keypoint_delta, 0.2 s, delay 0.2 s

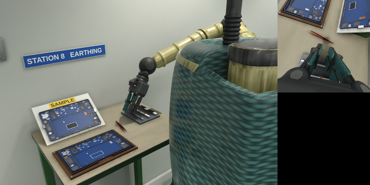R -63 476 1038, -41 85 -31, -61 0 79, 22. Camera 1337, -1 35 94, 100 4 0

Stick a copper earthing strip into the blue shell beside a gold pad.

R503501507503503502503503502
